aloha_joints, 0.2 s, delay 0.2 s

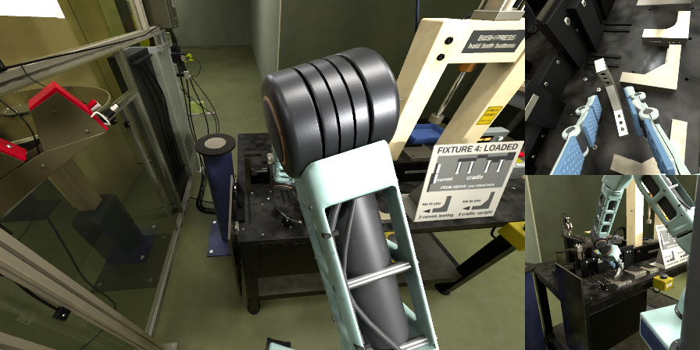R joints -48 31 -24 117 -66 35 -51, 563 67 78, 55 -48 -68, -68 -73 -4, 37. Torso joints 265. Base. Camera 2 156 610, 74 19 -65, 25 -97 0
[-0.843, 0.539, -0.424, 2.041, -1.146, 0.608, -0.886, 0.27, 0.265, 0.000, 0.000, 0.000]

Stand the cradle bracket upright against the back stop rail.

[-0.873, 0.578, -0.443, 2.040, -1.215, 0.621, -0.856, 0.27, 0.265, 0.000, 0.000, 0.000]
